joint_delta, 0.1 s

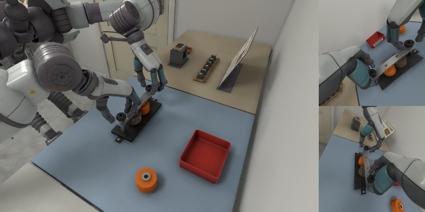R joints 117 50 -66 112 91 -71 0, 702 -94 951, 0 0 -100, 48 88 -1, 38, tips 21 30 153, 34 89 155, 9 88 154. L joints 131 47 -83 122 65 -83 66, 702 89 949, -1 2 -100, -99 16 1, 38, tips 21 -28 153, 34 -87 155, 8 -87 154. Torso joints 271. Base. Camera 1019 -399 1373, -36 65 -67, 87 49 0

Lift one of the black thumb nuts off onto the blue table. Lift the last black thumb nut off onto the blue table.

R531514460558368499765499t500500500i500499500m499499499 L481536518476585620266501t500499500i500499500m500500500 B500500500
